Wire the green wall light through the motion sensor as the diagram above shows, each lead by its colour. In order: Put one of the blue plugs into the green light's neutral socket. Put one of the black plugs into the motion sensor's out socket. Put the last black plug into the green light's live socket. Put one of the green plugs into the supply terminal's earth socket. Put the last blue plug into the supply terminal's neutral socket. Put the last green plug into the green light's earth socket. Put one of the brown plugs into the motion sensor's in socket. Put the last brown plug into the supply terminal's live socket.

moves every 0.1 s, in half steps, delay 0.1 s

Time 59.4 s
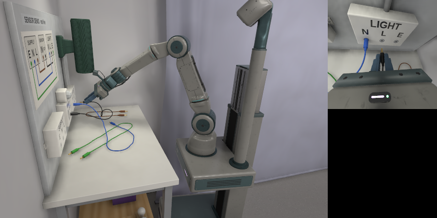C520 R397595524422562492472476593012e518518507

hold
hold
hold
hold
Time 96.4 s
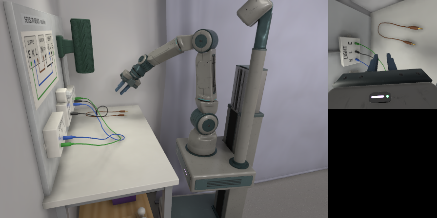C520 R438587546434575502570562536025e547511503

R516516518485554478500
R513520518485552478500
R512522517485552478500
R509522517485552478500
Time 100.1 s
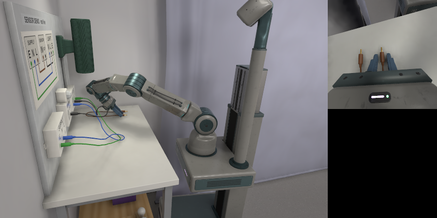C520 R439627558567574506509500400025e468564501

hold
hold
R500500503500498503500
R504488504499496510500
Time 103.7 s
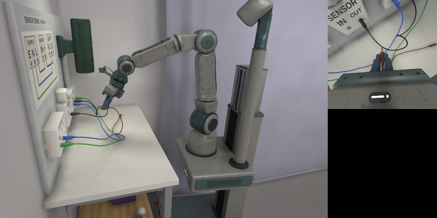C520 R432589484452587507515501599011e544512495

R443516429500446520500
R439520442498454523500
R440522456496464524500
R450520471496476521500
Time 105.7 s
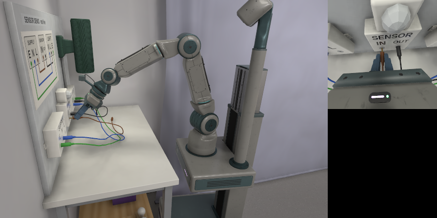C520 R407594466436574480470500595011e526516487

R479500493500500503500
R479500493499500504500
R479500493
R477500492
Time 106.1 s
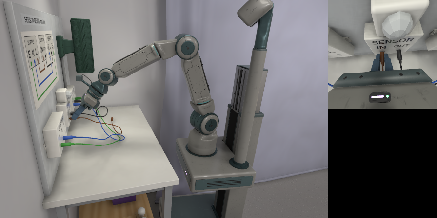C520 R404594465436574480470500595011e523517486

R479500493
hold
R486500495
R491498497500500503500
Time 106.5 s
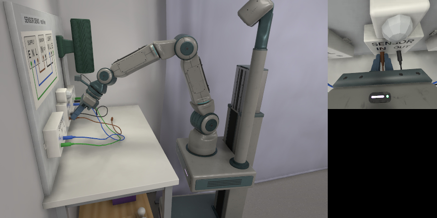C520 R404594465436575480470500595011e522517486

hold
hold
R491498497
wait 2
R499498499
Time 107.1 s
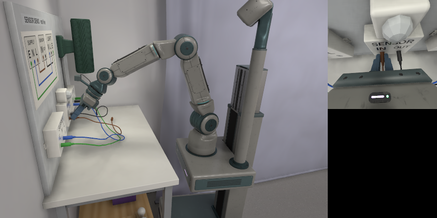C520 R404594465437575480470500595011e523517486

R503498500
hold
hold
R503500500499500501514
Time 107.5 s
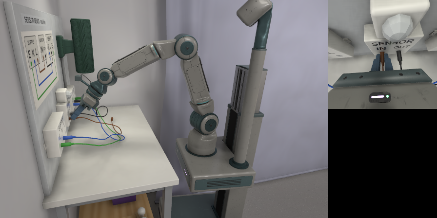C520 R404594465436574480470500595011e523517486

R504498501499502501500
R513488510499506499500
R523474516498512496500
R532462530494520489500
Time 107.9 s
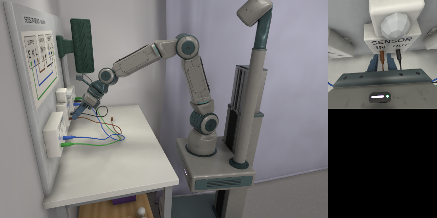C520 R405592466436574481473500596025e524516486

R533460543493530482500
R530462559488538478500
R526468566485542475500
R521474576481546476500
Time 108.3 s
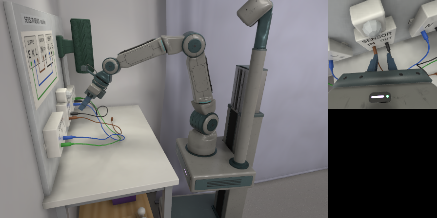C520 R412585475442581490494509599025e531514487

R519482579483548478500
R519488584485550483500
R519496590488552489500
R522508596493554493500
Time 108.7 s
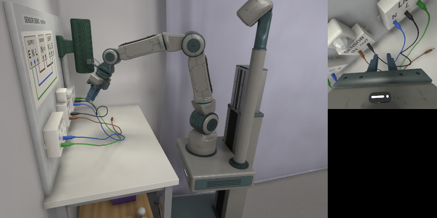C520 R416581491451587498529518594025e532514489

R523518597498554496503
R525528596507554498500e503500491
R526538597514552503500
R526548594520550502500
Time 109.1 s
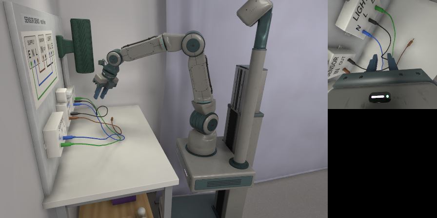C520 R421585511455588516562517577028e532514490

R526558594523550500500
R525568587525548497500
R523576580525546497500
R518576565521538495500
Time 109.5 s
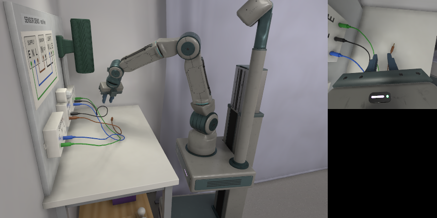C520 R426597529465583543584507554028e527516484

R512570551514530497500
R508554532507522498500
R506538520503514500500
R502520507501506499500
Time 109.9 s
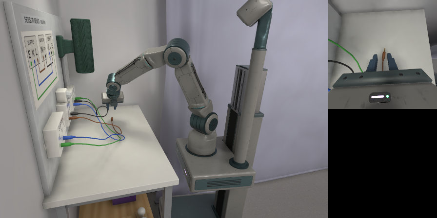C520 R428609538476580556593501538028e515523473

hold
hold
hold
R497514506
R496528510497500500500
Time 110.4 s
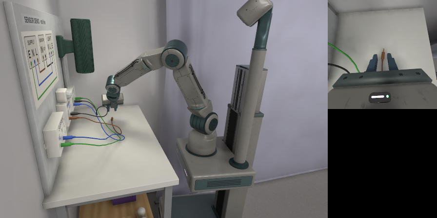C520 R428612539478579557594500535028e512524472

R495546514496500499500
R495552514494500497500
R496554513
R497548509496500499500
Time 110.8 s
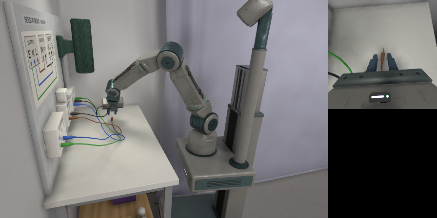C520 R427619541479581555594500535028e507527473

R500536503
R499524501
R499514499
hold
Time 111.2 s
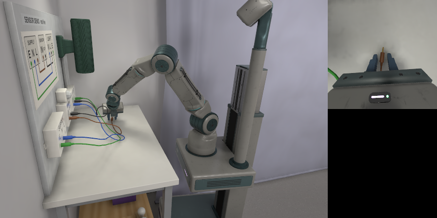C520 R427627542480582553594500535028e502530474

hold
R500504500500500500472
hold
hold
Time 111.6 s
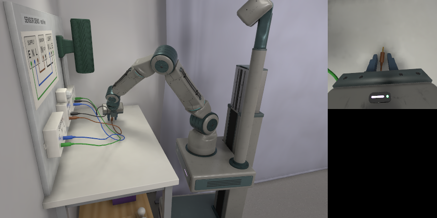C520 R427627542480582554594500535015e502530473

hold
R499492499497498500500
R503468497496494499500
R510438493496488499500
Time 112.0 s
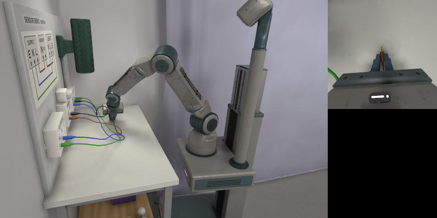C520 R427627542480582553593500536012e503530474

R519412485494480497500
R528398471491468495500
R536392457490456493500
R540398441490446493500
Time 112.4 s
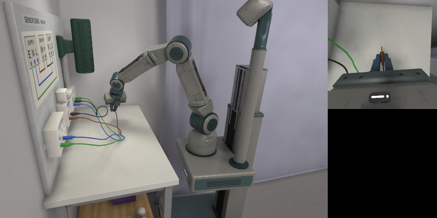C520 R431609538473585545586500551012e517520481

R539412427493442493500
R536426413494440494500
R532440397496440493500
R526454383497440494500
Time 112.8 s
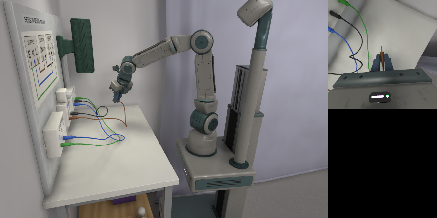C520 R439591523462588528559500581012e542512496

R518468368497442497500
R511480358499444501500
R505488356500448503500
R498498354500452503500
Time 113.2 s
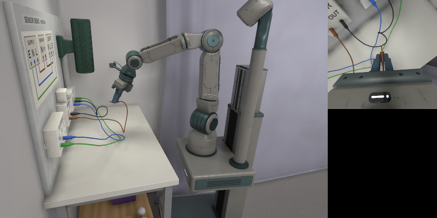C520 R442585497455589511524500597012e553511504

R493504354500456506500
R483510356499460507500
R477516359499464510500
R467522364499466510500
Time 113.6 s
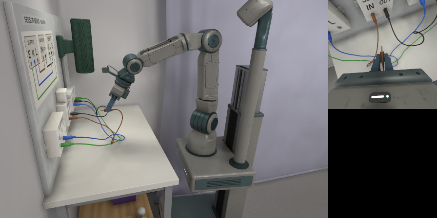C520 R440586468451587497494500600012e550511500

R457526368497470511500
R447528385496476510500
R443528406497482509500e447516425
R446524435497488506500
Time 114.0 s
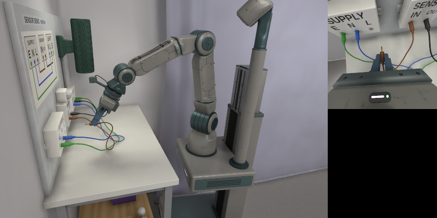C520 R432592443447584486475500597012e540513487

R457518456499492504500
R471512478
R486504492
hold
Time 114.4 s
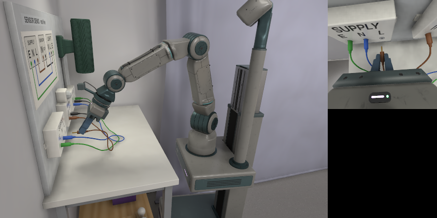C520 R424595434446582483470500595012e533516477

hold
hold
R493498502
R483494500
R477494500
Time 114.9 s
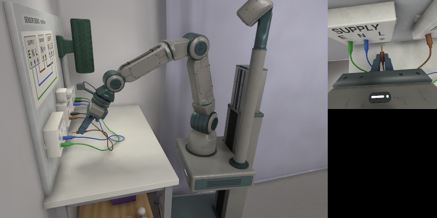C520 R423595435446582483470500596012e532516477

R477496498501500501500
R482498496
R483500495
R483500495
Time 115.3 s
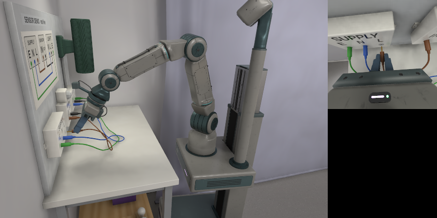C520 R420594434445582483470500596012e529517475

R482500496
R479500496
R479500496500500503500
R474502495499502504500
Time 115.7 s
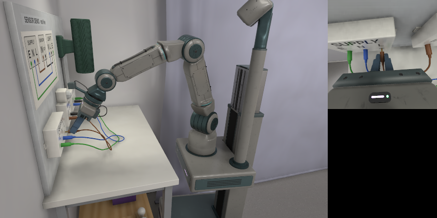C520 R417594433446582483470500595012e527518473

R476502496
R472502495499500504500
R470502494497500506500
R472502495
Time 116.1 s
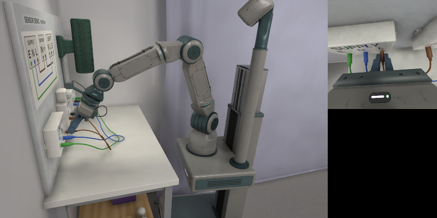C520 R414594433446582483470500596012e525519472

R473502494
R479502496
R487500496499500504500
R489500497
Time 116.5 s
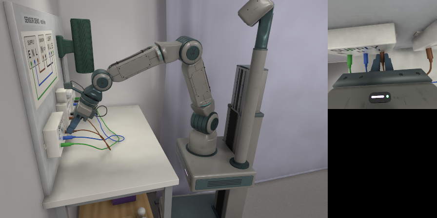C520 R414594432446583483471500596012e524519472

hold
hold
R494500500
R500498500
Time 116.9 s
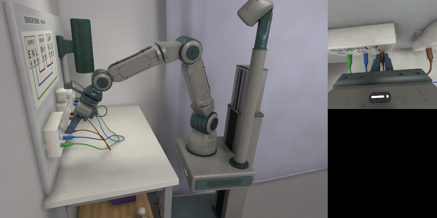C520 R414594432446583483470500596012e524519472

R503498500
hold
hold
R501498501
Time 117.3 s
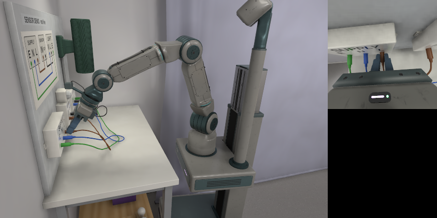C520 R414594432445582483471500596012e525519472

R501498501500500500513
hold
R507494504500500500513
R521484507
R540468513500500503510
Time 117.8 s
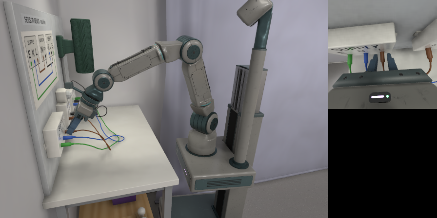C520 R414594433445582483470500596027e526519473

R561452520499500504500
R574448529497500506516
R583448538497500506500
R586454546499500507517
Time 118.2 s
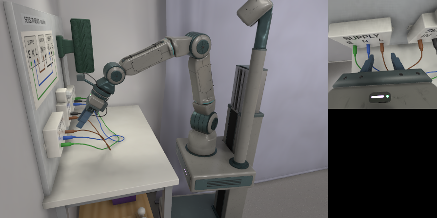C520 R425586436443580482470500596053e536514481

R586460555499500507500
R581468560499500507513
R569478561499500507500
R555486553497500506506e553510581
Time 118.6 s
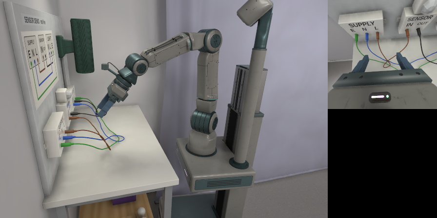C520 R442577447438577481470500596083e552511502

R539494540499500504500e540510560
R525498526
R510500513
hold
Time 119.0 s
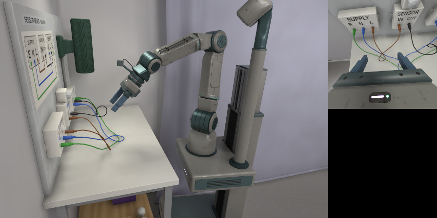C520 R451575455436574480471500596089e560513514

hold
hold
hold
hold
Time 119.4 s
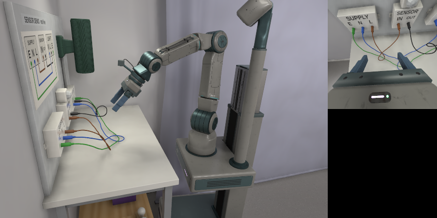C520 R451575456436574481471499596089e561513515

hold
hold
hold
hold
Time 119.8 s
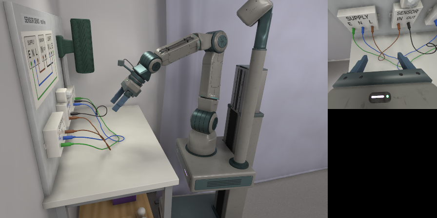C520 R451575456436574481471499596089e561513515

hold
hold
hold
hold
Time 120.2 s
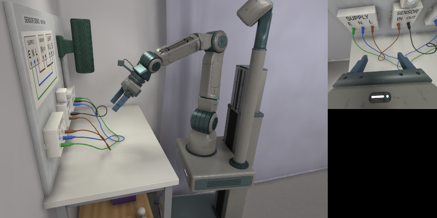C520 R451575456436574481471499596089e561513515

done
